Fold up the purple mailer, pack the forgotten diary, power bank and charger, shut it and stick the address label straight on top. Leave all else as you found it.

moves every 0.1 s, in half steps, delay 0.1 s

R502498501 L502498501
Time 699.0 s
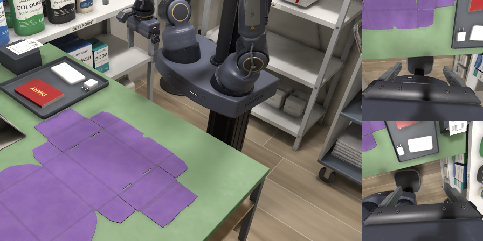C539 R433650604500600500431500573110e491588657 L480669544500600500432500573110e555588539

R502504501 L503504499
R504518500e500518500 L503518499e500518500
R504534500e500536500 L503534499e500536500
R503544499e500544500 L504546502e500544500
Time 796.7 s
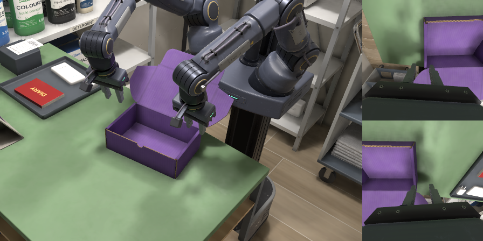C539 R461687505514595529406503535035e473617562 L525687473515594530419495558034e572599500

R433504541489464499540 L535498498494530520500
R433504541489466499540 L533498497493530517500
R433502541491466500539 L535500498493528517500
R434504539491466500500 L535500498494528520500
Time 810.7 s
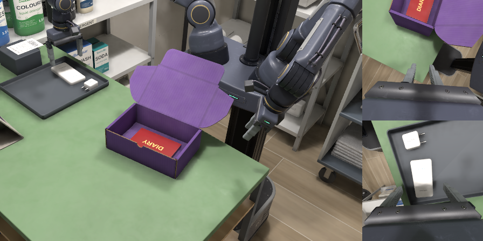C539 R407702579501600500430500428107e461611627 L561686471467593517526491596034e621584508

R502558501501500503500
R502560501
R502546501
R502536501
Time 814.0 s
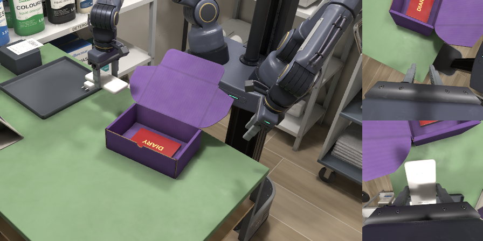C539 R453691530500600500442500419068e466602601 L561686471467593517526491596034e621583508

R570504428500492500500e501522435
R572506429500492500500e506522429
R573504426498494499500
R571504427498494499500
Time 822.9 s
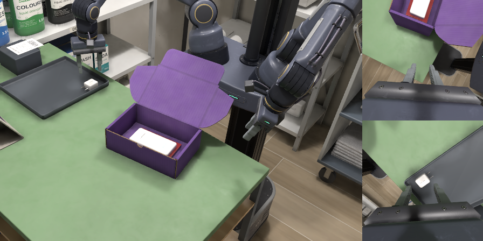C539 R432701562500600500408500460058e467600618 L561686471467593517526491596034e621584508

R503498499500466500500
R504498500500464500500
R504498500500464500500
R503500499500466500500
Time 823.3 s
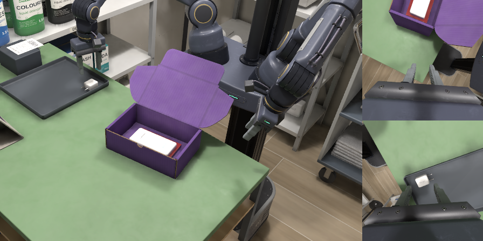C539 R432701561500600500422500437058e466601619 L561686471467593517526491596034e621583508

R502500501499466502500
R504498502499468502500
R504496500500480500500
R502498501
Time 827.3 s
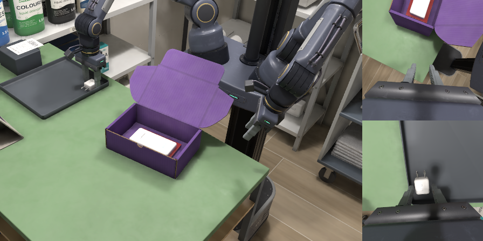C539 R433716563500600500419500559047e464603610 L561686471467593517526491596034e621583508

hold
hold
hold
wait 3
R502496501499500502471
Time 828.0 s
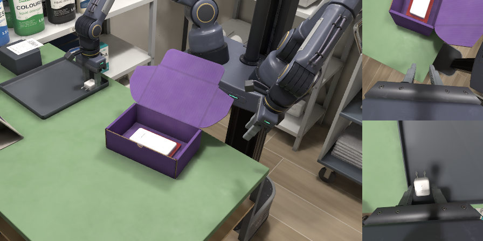C539 R433717563500600500420500559047e464604610 L561686471467593517526491596034e621583508

hold
R502498501
hold
hold
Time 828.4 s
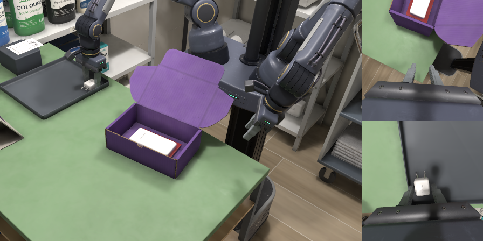C539 R433717563499600500420500559039e464603610 L561686471467593517526491596034e621583508

hold
R502476501
R502434501
R508410493500496500500
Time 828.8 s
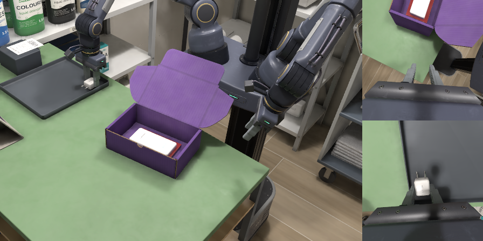C539 R433715563500600500420500559035e465602611 L561686471467593517526491596034e621583508

R520414479500488500500
R530436464501480498500
R537460452501470498500
R542478447500466500500
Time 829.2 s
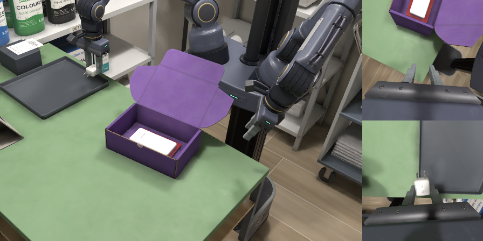C539 R436698559500600500415500552035e472595613 L561686471467593517526491596034e621583508

R544482447498464499500
R546482448498464499500
R543484448500464500500
R544486447500464500500e493510476
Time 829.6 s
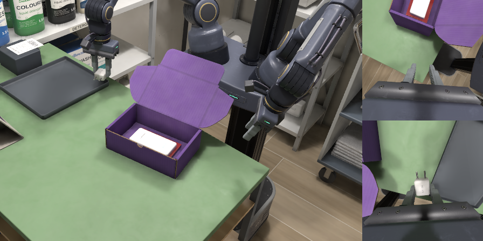C539 R445694547500600500404500528035e473594608 L561686471467593517526491596034e621583508

R545488445500464500500e491512475
R543492448500466500500
R544494447498464499500
R545496445497464501500
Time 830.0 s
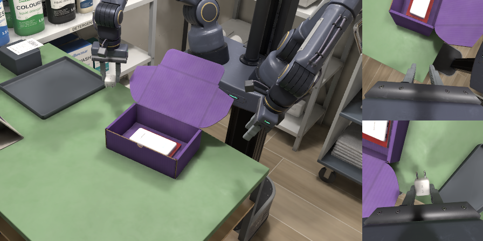C539 R456692534500600500400500498035e471596602 L561686471467593517526491596034e621583508

R545498445499464502500
R544502447500464500500
R544504447500464500500
R544504447498464499500
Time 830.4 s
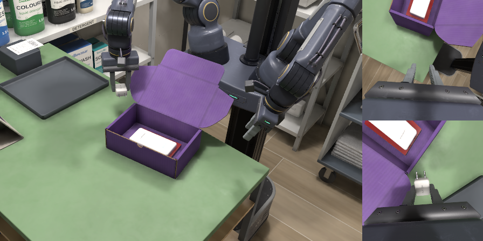C539 R465692521500600500404500471035e470599594 L561686471467593517526491596034e621583508

R545504445498464499500
R545504445499464502500
R544504447499466502500
R544502447500464500500e502530449
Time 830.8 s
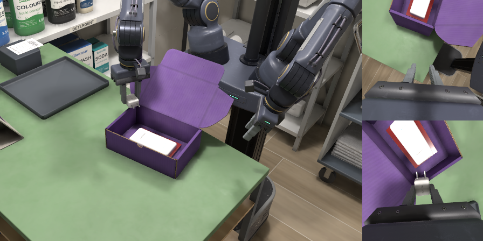C539 R475693509500600500416500446035e470603583 L561686471467593517526491596034e621583508

R544502447498464499500e502532449
R544504447498464499500
R544504447500464500500
R543504448499464502500
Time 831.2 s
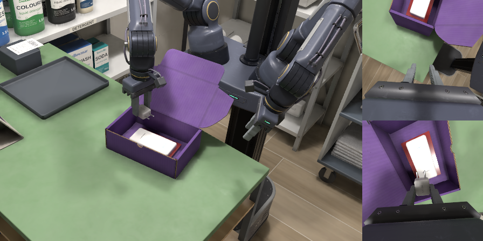C539 R483694498501600500431500427035e471609572 L561686471467593517526491596034e621583508

R543504448497464501500
R535502460498472499500
R517500482500488500500
hold
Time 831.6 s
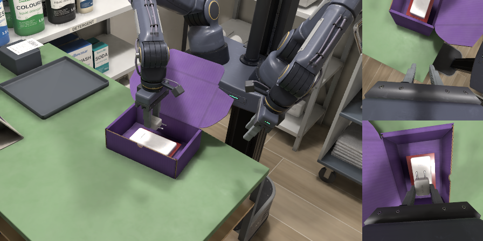C539 R493695487501600500452500412035e476615561 L562686471467593517526491596034e621583508

hold
hold
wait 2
R498498504
hold
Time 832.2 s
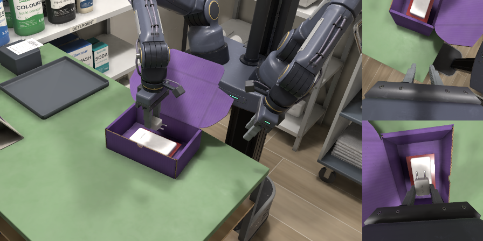C539 R492695487501600500452500412035e476615561 L562686471467593517526491596034e621583508

hold
hold
R501530503
R501560503
R501562503
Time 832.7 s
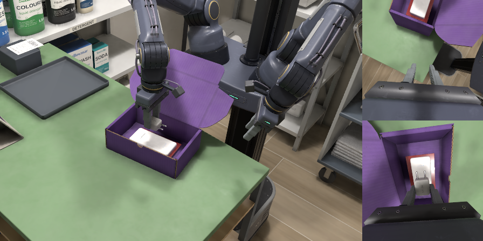C539 R492697487500600500452500412035e476616561 L562686471467593517526491596034e621583508

R501544503
R501532503e494522490
R501522503499498502500e495520493
R501512503e498512495
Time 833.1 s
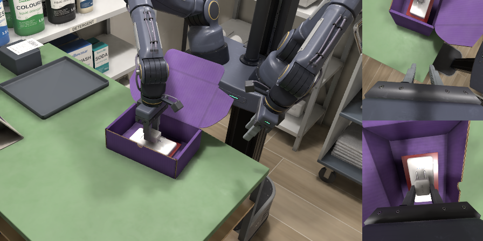C539 R492709487500600500452500412035e475621558 L562686471467593517526491596034e621583508

R501502503500500500500
hold
hold
R501498503
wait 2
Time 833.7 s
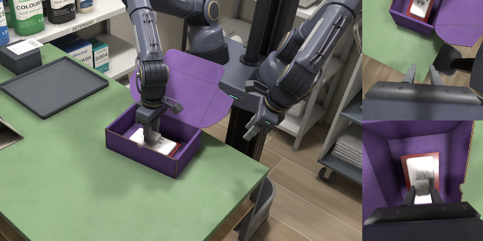C539 R492710487500600500453500412035e474622558 L562686471467593517526491596034e621584508

hold
R499498502500500500540
R499498502500500500540
R501498503500500500540
R501498503500500500540
R501498503500500500540
R499500502500500500540
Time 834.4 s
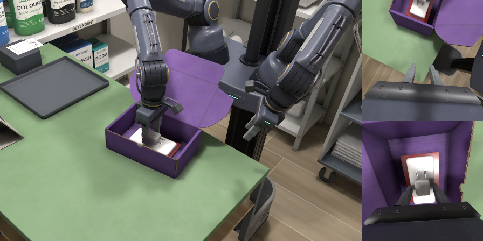C539 R492710487500600500453500412060e474622558 L562686471467593517526491596034e622583508

hold
hold
R501498503
hold
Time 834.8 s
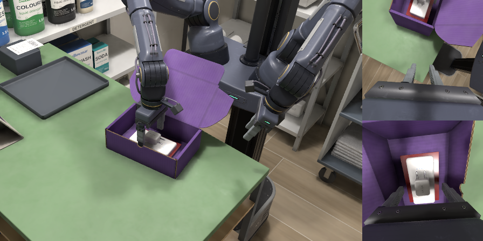C539 R492710487500600500453500412100e474622558 L562686471467593517526491596034e622583508

R501482503
R501442503
R501406503
R502392505
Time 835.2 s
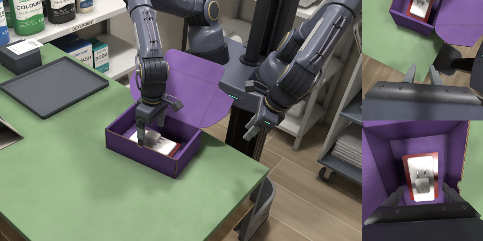C539 R492707487500600500453500412100e475619559 L561686471467593517526491596034e622584508

R504396514499500502500
R511404531496500503500e504450543
R517412552491500504500e500442564
R521432572487500507500
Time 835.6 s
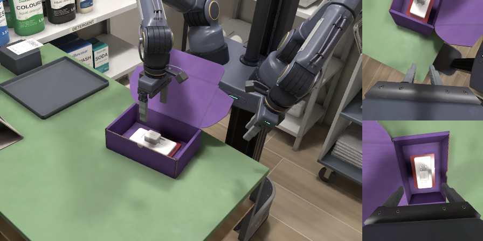C539 R494682490499600498453498412100e477608566 L562686471467593517526491596034e621583508

R526444584486500509500
R527448589485500508500
R528452588486500506500
R528452588487500507500
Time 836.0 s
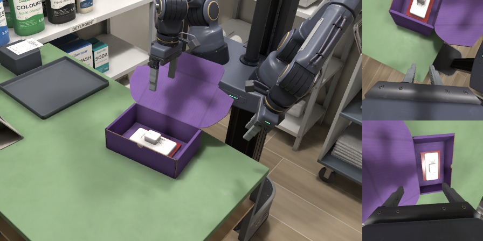C539 R499669507493599487453486413100e480593587 L562686471467593517526491596034e621584508

R530452588486500509500
R533456592485500508500
R534470593485500508500
R541488594485500508500
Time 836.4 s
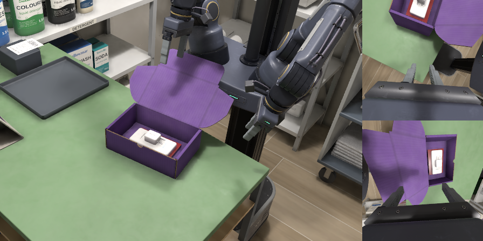C539 R505659525487596476454473415100e491581612 L561686471467593518526491596034e621584508

R537518574487500507500
R518554534
R498576499498500499500
R489574483
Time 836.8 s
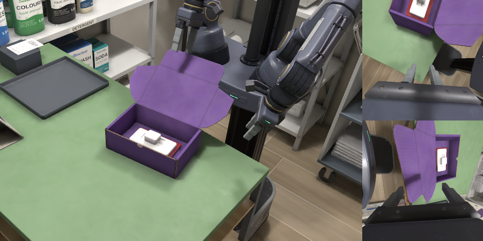C539 R512663540482593467456463418100e507577629 L562686472467593517526491596034e621584508

R492556485
R499526493e465510468
R502506501
hold
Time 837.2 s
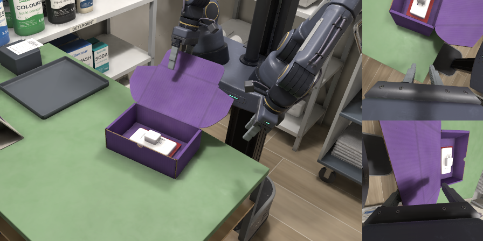C539 R510675537483593468456463418100e495580618 L561686471467593517526491596034e621584508

hold
R499498502500500500460
R499498502500500500460
R501498503499500502460
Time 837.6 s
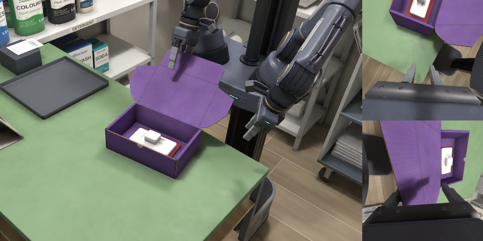C539 R510675537483593468456463418100e495580618 L561686471467593517526491596034e621584508

hold
hold
R502498501500500500460
R500500500500500500460
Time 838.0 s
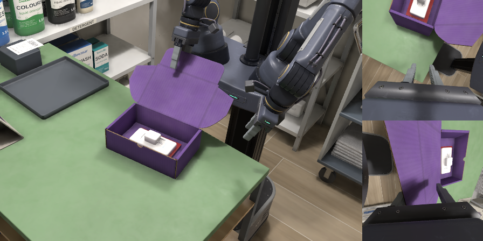C539 R510675537482593467456463418071e495580618 L562686471467593517526491596034e621584508

R500500500500500500460
R501500503500500500460
R501498503500500500460
hold
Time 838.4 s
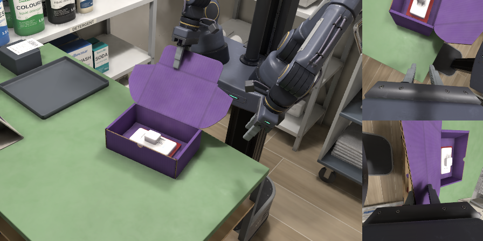C539 R510675537482593467456462418020e495580618 L561686471467593517526491596034e621584508

hold
hold
hold
R502504505506500497500
R502514510519500490500
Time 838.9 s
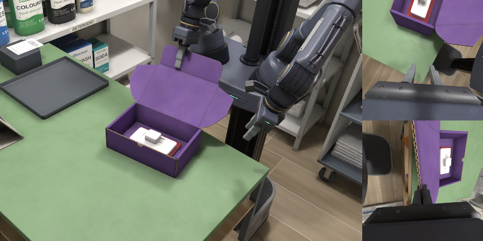C539 R510675537482592467456462418003e495580618 L562686471467593517526491596034e621584508

R502522513529500484500
R502524513532498483500
R502526513533498481500
R503530511533500481500
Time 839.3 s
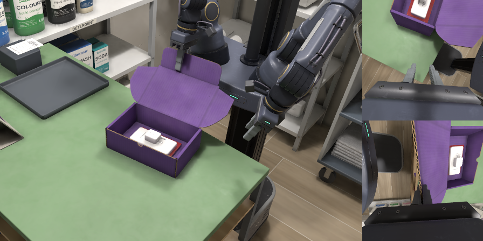C539 R511678538490598483454480413003e488583611 L562686471467593517526491596034e621584508

R504532509533500481500
R502530508532500483500
R503530506532500483500
R502532505530502482500
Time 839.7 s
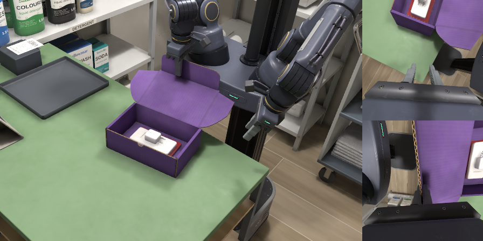C539 R512684540503600507454508412003e479590599 L561686471467593517526491596034e621584508

R501534503530502482500
R501534503530500482500
R501526503526500485500
R501516503
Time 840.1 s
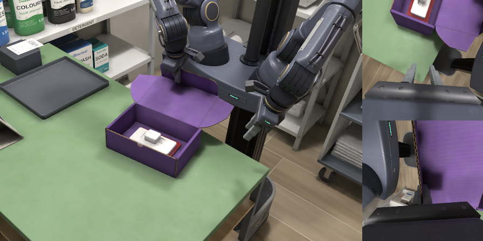C539 R512691541515594530456534416003e472600586 L562686471467593517526491596034e621584508

hold
hold
hold
R500484500486502504540 L499498502500500500540
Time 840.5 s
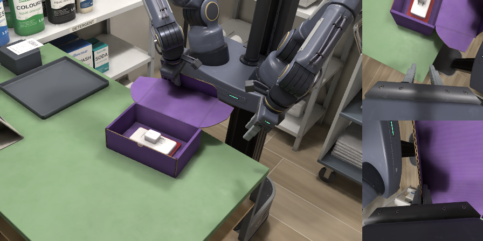C539 R512693541518592536458540419003e471603583 L562686471467593517526491596034e621583508

R499468497474504511540e516460551 L499498502500500500540
R497458496467502514540e523454562 L501498503500500500540
R497456494467502514540 L501498503498500499540
R495452488466502513540 L501498503498500499540
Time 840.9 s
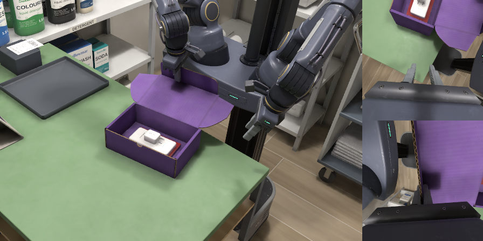C539 R512688540510597521455523414011e474596591 L561686471467593518526491596034e621584508

R493448487467502514540 L501498503500500500535
R494446490476506510540
R497450494487514502540
R501452498499522493529
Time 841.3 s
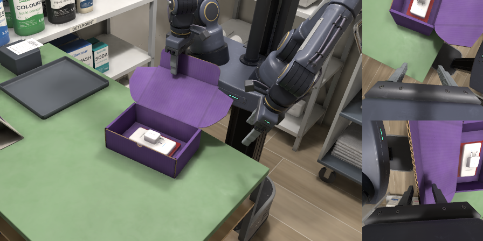C539 R510677538501600499451499413055e483587605 L562686471467593517526491596084e621583508

R504454505508528486500
R508456506512530482500
R508456506512530482500
R503456506511530483500 L500498509510490498500
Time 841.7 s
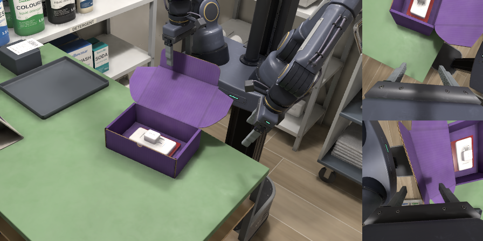C539 R511667538509600501435507424084e485585609 L561686471467593517526491596084e621584508

R499458506511530483500 L498496517520478497500
R486468504512530482500 L497494519525472495500
R472482501512530482500 L497494519525472495500
R463496501511530483500 L497496519525472495500
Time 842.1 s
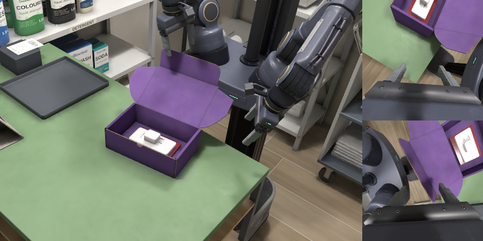C539 R510658538523597506422522442084e486584611 L561685474467591524512479597084e621584507

R462504500511530483500 L497496519525472495500
R464508499511530483500 L497494519522474496500
R463508496511530483500 L497494519522474496500
R463508496511530483500e470522493 L497494519525474495500
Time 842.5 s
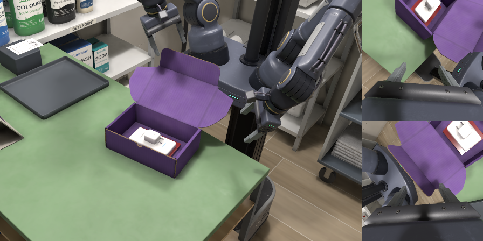C539 R503658538535593507415535460084e482587611 L560685477464588532494463593084e620585506

R462508498511530483500 L497494519525474495500
R462508498511530483500 L495494518525472495500
R463506496511530483500 L497494519524472497500
R463508496511530483500 L497494519524472497500
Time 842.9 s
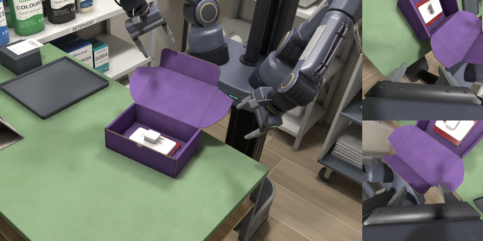C539 R495660537548587505414549483084e476591610 L559684480460582540475448581084e619585505

R463508496509528482500 L495494518525474495500
R462510498509530482500 L495494518525474495500
R462512498511530483500 L496494516523474494500
R466514500511530483500 L496492516523472494500
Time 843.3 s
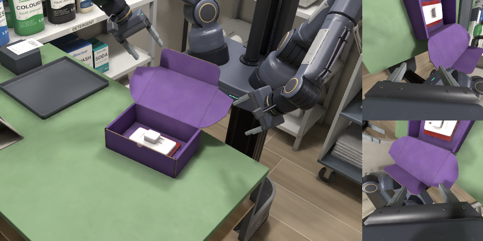C539 R485662536562579499422561509084e472595609 L558683484453575547456434561084e620586504

R467518503511530483500 L496492516524472497500
R469520506511530483500 L496494516524472497500
R471524507512530482500 L496494516524472497500
R475526509511530483500 L496494516524474497500
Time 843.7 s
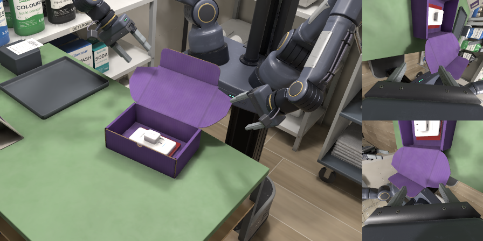C539 R478666536570571490435569532084e467600610 L557681488445568549443427537084e620586504

R477530513511532483500 L494494515525474495500
R481530515511530483500 L494496515525474495500
R483530516511530483500 L492496514522472496500
R484532514511530483500 L493498512522472496500
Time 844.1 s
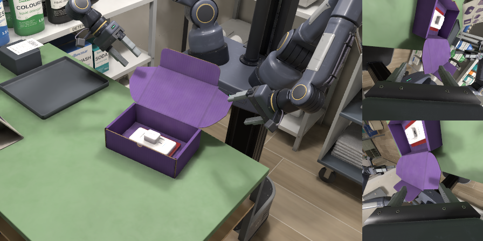C539 R472673538576562480454573551084e464603612 L555680491437560549435424511084e621586505

R489536512511530483500 L492500516524474497500
R506544506509524487500 L480508525520480497500
R524550497505516491500 L466516534513486498500
R543550487503508495500 L456528540507492499500
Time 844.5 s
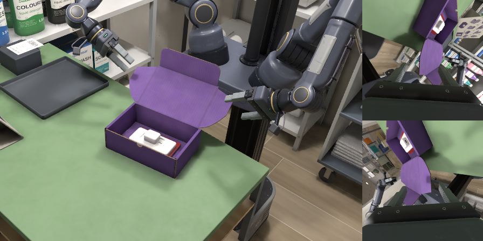C539 R471681540577555468475572564084e462607615 L552681494430555546433427486084e621586504

R551540482 L454534535
R534522487e493510496 L471522521
R514506496
hold
